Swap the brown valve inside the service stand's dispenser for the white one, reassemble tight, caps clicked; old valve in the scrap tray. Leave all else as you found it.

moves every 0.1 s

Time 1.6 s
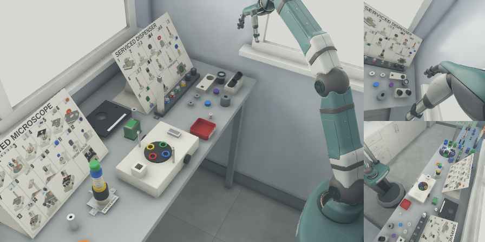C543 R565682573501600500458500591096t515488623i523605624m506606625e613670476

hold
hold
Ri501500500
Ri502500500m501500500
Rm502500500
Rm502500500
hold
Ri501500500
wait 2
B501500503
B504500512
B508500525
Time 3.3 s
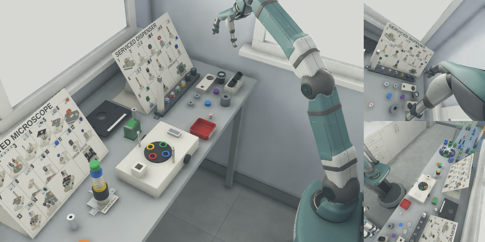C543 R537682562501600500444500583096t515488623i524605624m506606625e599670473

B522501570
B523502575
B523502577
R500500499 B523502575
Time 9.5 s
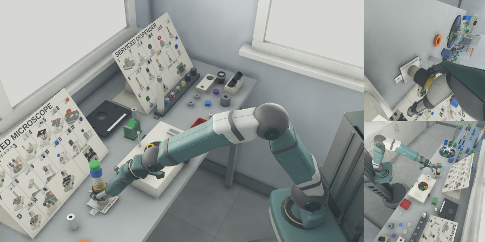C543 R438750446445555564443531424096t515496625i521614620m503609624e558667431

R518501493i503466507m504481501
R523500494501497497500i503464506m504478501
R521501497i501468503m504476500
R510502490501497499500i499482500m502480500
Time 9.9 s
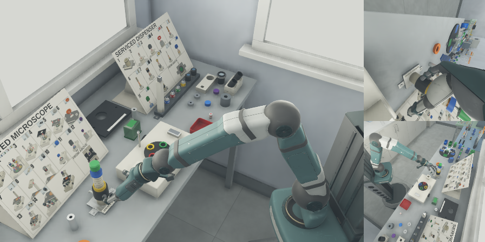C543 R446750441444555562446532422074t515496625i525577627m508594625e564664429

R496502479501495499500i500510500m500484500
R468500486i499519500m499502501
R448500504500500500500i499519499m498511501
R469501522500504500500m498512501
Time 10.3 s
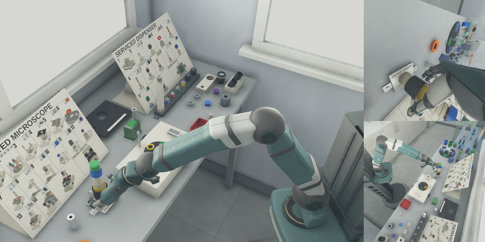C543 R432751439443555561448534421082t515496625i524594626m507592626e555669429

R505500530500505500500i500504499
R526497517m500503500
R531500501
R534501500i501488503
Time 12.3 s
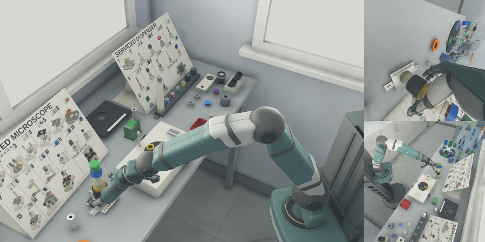C543 R432751440444556561448534422085t515496625i524597625m506595625e555669429

R504500526500504500500m500503500
R526497513
R532499499
R534500500500500500500i500488503
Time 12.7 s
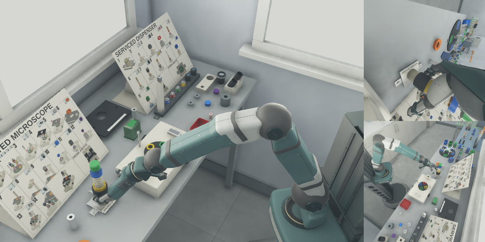C543 R440750443445555563445533423095t515496625i524606623m505606624e559667430

R530500505i500487504m502490501
R512501493500498499500i500493502m501486502
R491501478500496499500i500499500m500485501
R464501485i500503499m500495500
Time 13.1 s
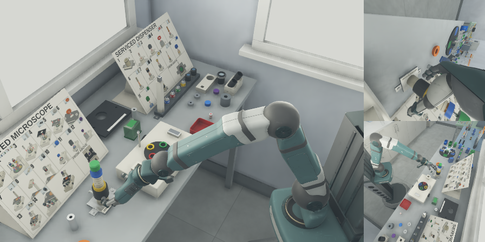C543 R443750438443555561448533421082t515496625i524594626m507593625e563664429

R449501502m500502500
R471502520500503500500
R505500526500504500500
R526497513m499502500
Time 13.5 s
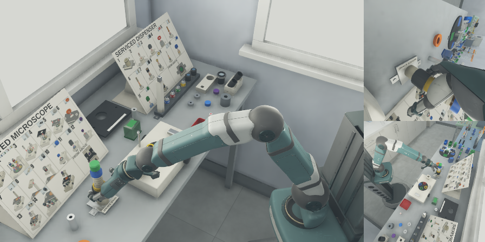C543 R435751445446555563445533423092t515496625i523607623m507599625e555669430

R532499499
R535500500500500500500i501488503m501495500
R530500505i500487503m502489501
R512501493500498499500m501486501
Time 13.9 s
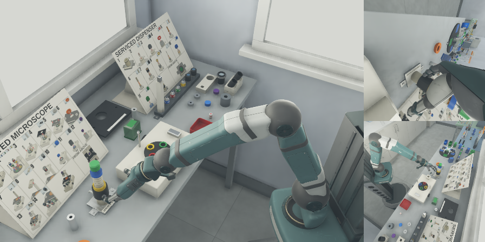C543 R447750443445555563445533423088t515496625i524595626m507603625e564664430

R491501478500495499500i500499500m500485501
R464501485i500503500m500495501
R449500502500500500500m500502500
R471501520500503500500m500504500
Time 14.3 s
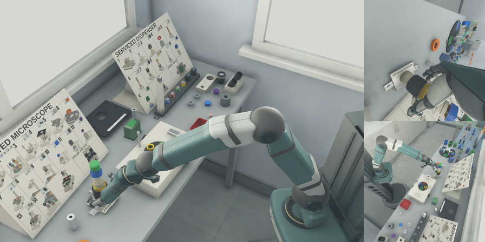C543 R432751440444556561448534422085t515496625i524597626m507595625e555669429

R504500526500505500500
R526498513500503501500
R531500499500500500500
R534500500i501488503
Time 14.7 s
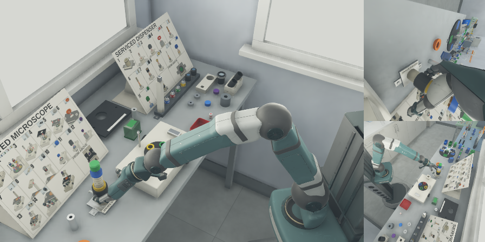C543 R441750443445555563445533423094t515496625i524604624m505606624e559667430

R530500506i501487502m502490501
R513501493500498499500i500492501m501487502
R491502478500496499500i500499500m500485502
R464501485i500503500m500495501
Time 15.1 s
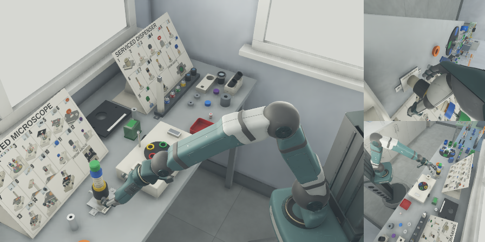C543 R443751438443556561448533421083t515496625i524594626m507594626e563665429

R449500502500500500500m500501500
R471501520500503500500m500504500
R505500526500504501500i500501500
R526498513
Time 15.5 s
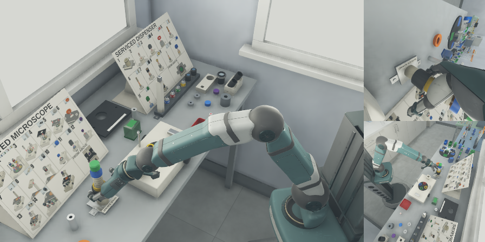C543 R435751445445555563445533423092t515496625i524606623m506599626e555669430

R532500499500500500500i500495501
R536500498i500488503m501495500
R535500505i500487503m502490501
R521501508500501499500i500494501m501487501
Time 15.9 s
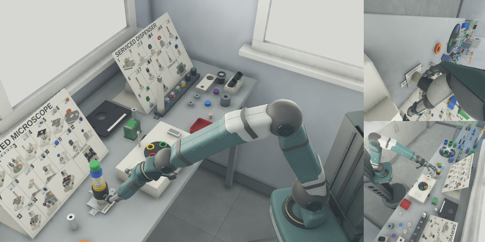C543 R449750444445555563445533423087t515496625i524595626m507601625e565664430

R507501506i500500499m500488501
R501501502i500503499m500497500
Rm500502500
R499500498500499500500
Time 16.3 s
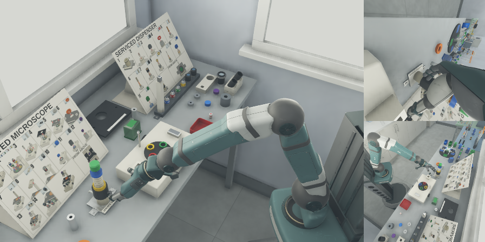C543 R449751445446555563445533423085t515496625i524597625m507595625e566663430

R492500485500497500500m500503500
R481500474500495500500
R460500484
R448500502500500500500
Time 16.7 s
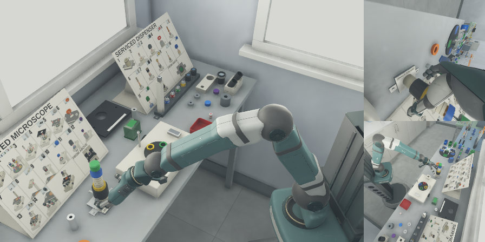C543 R437751438443555561448533421086t515496625i524597625m507597625e559667428

R471501519500503500500
R505499526500504500500
R526497513
R532500499
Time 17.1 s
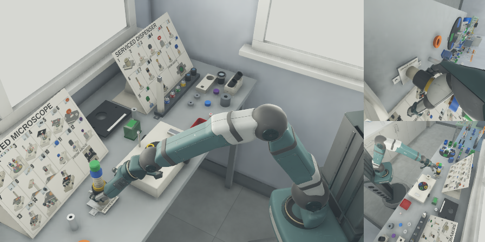C543 R438750444445555563445533423095t515496625i523607622m505605625e557668430

R534501500i501488503m501494500
R530501506i501488503m501490501
R512502493500498499500m501487502
R492502479500496499500i500500501m501486501
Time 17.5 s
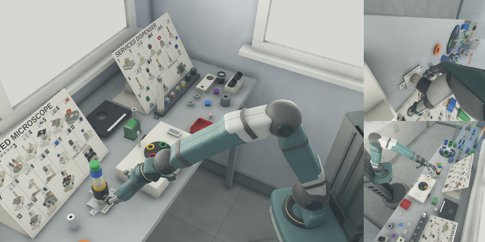C543 R446751440444555561447533422084t515496625i524594626m507597625e565664429

R464501486i500502500m500496501
R448500502500500500500m500502500
R471501519500503500500
R505500526500504500500i500501500
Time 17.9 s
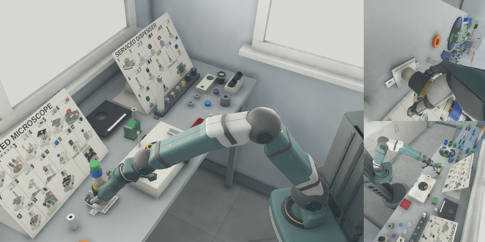C543 R433751443445556562446534423085t515496625i524597626m507596626e554670430

R526497513
R532500499i500495501
R535500500i500488503
R530500505i500487503m501490501
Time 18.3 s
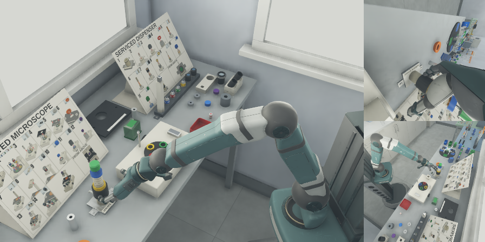C543 R445750443445555563445533423091t515496625i524598625m506607624e562665430

R511501493500498500500i500493501m501487501
R491502479500496500500i500500499m500486501
R464501486i500503499m500495500
R449500502m500502500
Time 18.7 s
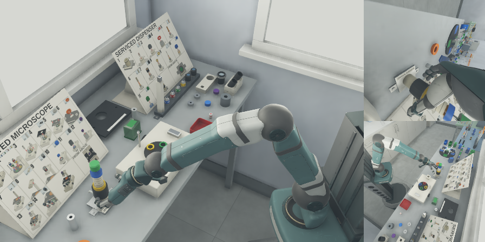C543 R437750438443555561448533421083t515496625i524596625m507593625e560667429

R471501519500503499500i500502500
R505500525500504500500m500503500
R526497513
R532500500
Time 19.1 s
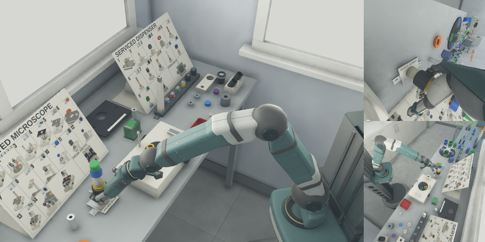C543 R438750444445555563445533423095t515496625i523607623m505604624e557668430

R534501500i501488503
R530501505i501487503m501490501
R512501493500498499500m501487502
R491501479500496499500i500500501m500487502
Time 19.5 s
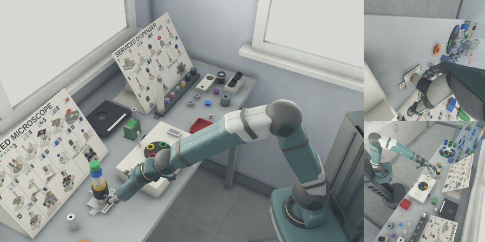C543 R446750440444555561447533422084t515496625i524594626m506596625e565664429

R464501485i500503500m500497501
R448500502m500502500
R470501519500503500500
R505500526500504500500m500503499
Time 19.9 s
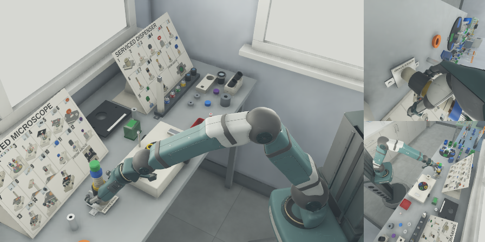C543 R433751443445556562446534423085t515496625i524597626m507596626e553670430

R527498513
R532500499m500501500
R535501499i500489503
R533501506i500489502m501491502
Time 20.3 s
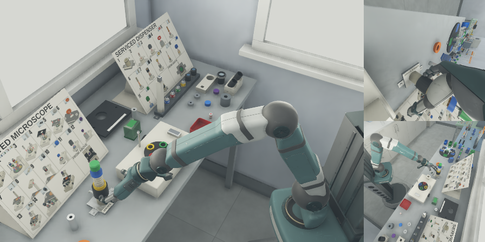C543 R446750443445555562446533423089t515496625i524598626m506604624e563665430

R520501508i500496500m501490501
R507501506500501500500i500500499m500491501
Ri500503500m500499500
R501500501m500502500
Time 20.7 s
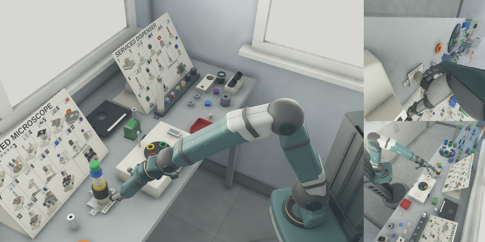C543 R449751445446555563445533423085t515496625i524597626m507595626e566663430

R500499499t500504500i500493500m500494500
R498494494495503498500t500510500i500489500m500489500
R496487489490507497500t500510500m500488500
R493481484484511496500t500509500i500490500m500494500
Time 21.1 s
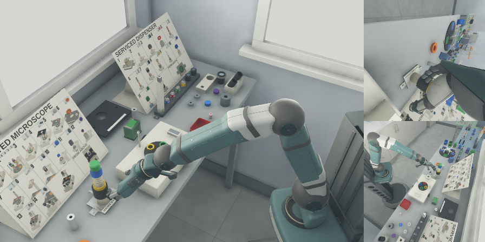C543 R448747441452563561440527424065t515505625i524587626m507585626e567663430

R490478482481515496500t500509500i500496500m500495500
R486478484480517496500i500496500m500496500
R483478487479519496500t500501500i500498500
R480481492480520497500t500502500
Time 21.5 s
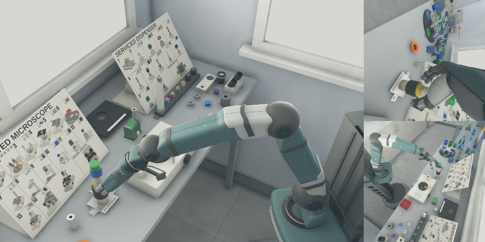C543 R443738435471583548422509438054t515511625i524582626m507581626e564664429

R478482497481521497500t500502499m500498499
R478484500481521497500m500500499
R479485501481521498500t500502499i500497499m500498499
R482488503482522499500t499500500i500499499m500501500
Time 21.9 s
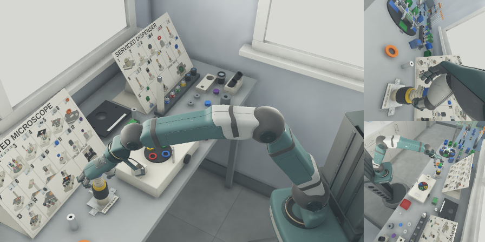C543 R434732434488595529407499464050t516514624i524579625m507579625e555669429

R487491507482522498500
R492495511483522498500t500499500i500501500
R495497513484522498500t500505500i500496500m500496500
R498498512486520498500
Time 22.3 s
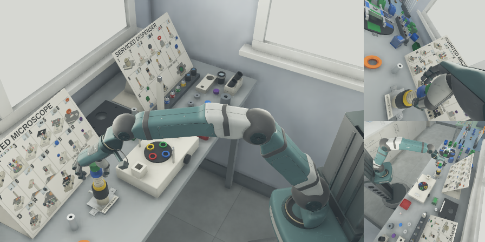C543 R431730438497600507400497498047t515516624i524578625m507578625e550673431

R500499511489516499500t500510500i500490500m500490500
R501500507495509500500t500511500i500489500m500489500
R501500503t500511500i500489500m500489500
R500500501500500500500t500501500i500501500m499500500
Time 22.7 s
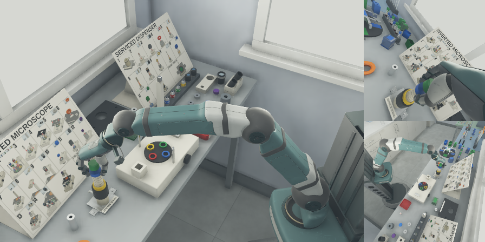C543 R431730440498600500400498509031t515522625i524567625m507570626e550673433

Rt500506499i500502500m500499499
R500501500t501512497i499500499m500497498
Rt501511497i499497499
R500499500t500512497i499494499m500491498
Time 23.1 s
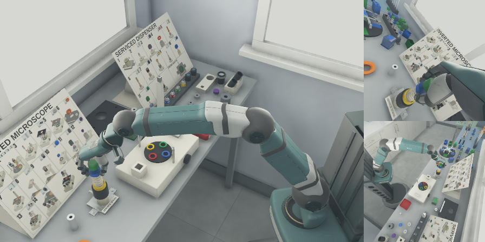C543 R431730440498600500400498509030t516525624i523570625m507572625e549673433

R500497500m499490497
R500493500
R500490500
R500493500t500510498i500496499m500493498
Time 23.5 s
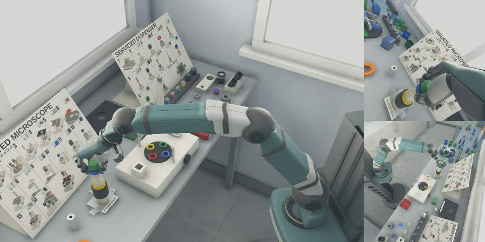C543 R431727440498600500400498509030t516525624i523568625m506570625e550673433

R500497500t500508498i500497499
Rt500510498
Rt500512498i500496500m500492498
R500498500t500513497
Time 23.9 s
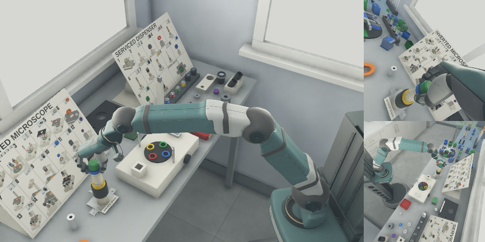C543 R431727440498600500400498509030t515524624i524568625m506570625e550673433

R500489500i499496499
R500480500
R501474498
R502475495500499500500
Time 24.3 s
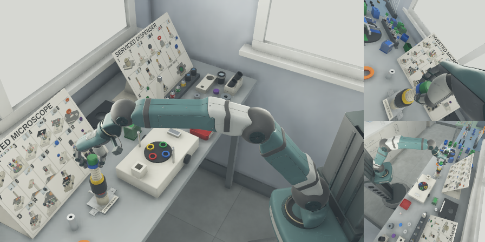C543 R431718439498600500400498509030t515525624i523568625m506571626e550673433

R504484487500498500500
R506495478500496500500
R510506468500494500500
R513516461500493500500
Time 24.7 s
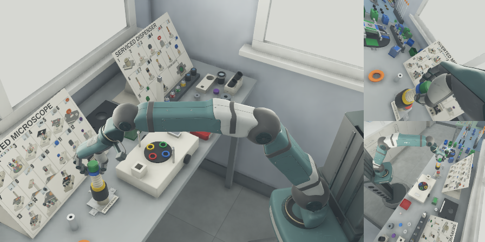C543 R435718428498600500400498502030t515525624i523568625m506571626e552671430

R515523458500493500500
R516528459500493500500
R513533468500495500500
R509538478499497500500
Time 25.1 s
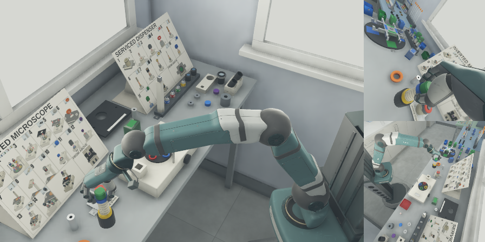C543 R441731413498600500400498493030t515525624i523568625m506571626e558668425

R505540489500498499500
R502538496t499512497m500491497
R500529499500500500500
R500520499t499509498i500497500m500493498
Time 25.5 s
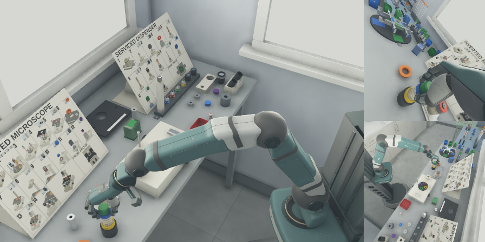C543 R441746411498600500400498492030t515524624i523568625m506571626e555669424

R500510500t500503500i500499500m500498500
Rt501499500i500501500m500501500
Rt501497500i500504500m500503500
Rt501496500i500506500m500505500
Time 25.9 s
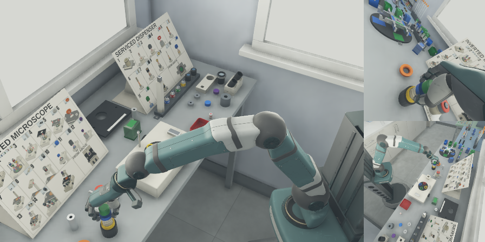C543 R441748412498600500400498492035t515522624i524570625m506573626e555669424

Rt500493500i500507500m500506500
Rt500495500m500504500
hold
hold
hold
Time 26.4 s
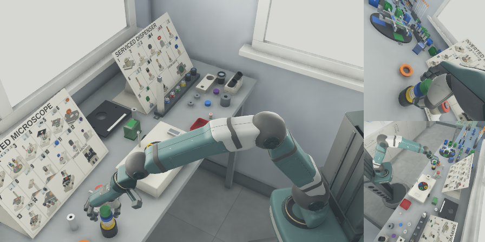C543 R441748412498600500400498492045t515517624i524576625m506577626e555669424

R500490500t500497500i500504500m500503499
R500479500
R501470500t500497500
R500467501t500500499i500500501m500499500
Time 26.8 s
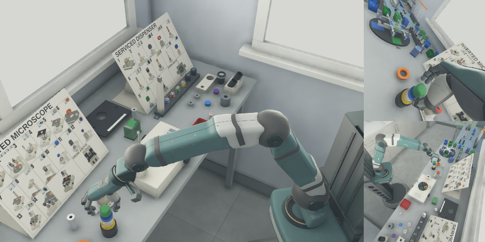C543 R441738412498600500400498492051t515514624i524580625m506580625e557668424

R497472505500501500500t500501500i500499500
R494481512500502500500
R490494523500504500500i500499500
R487503533500506500500
